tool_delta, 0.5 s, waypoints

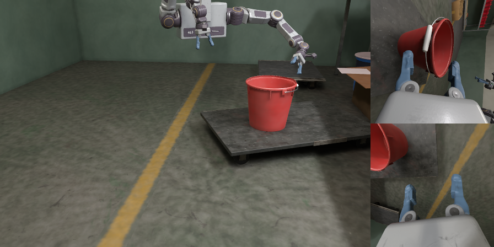R 101 286 1740, 15 99 -7, -92 12 -38, 72. L 651 443 1841, -42 49 -76, -60 -78 -17, 72. Base. Camera 872, -1 39 92, 100 2 0

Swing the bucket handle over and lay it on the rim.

R500500500500500500500 L501503484500499501500
